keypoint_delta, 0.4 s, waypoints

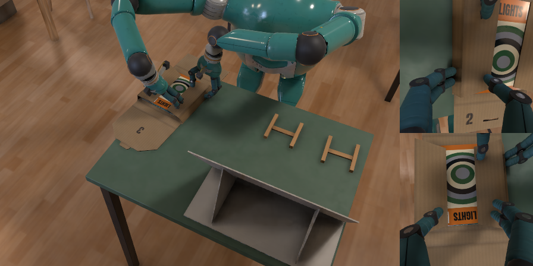R -122 1038 1004, 26 92 31, 82 -4 -56, 90, tips 0 -53 146, 12 56 147, -12 54 146. L 5 1051 1055, -22 97 -2, -81 -17 56, 51, tips 0 41 145, 12 -26 146, -12 -29 146. Base. Camera 1075, 0 78 63, 100 0 0

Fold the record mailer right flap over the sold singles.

R498506503498501504507499493t500496500i500500500m500503500 L497498503478496518519506484t500510500i500477500m500479500 B500500500
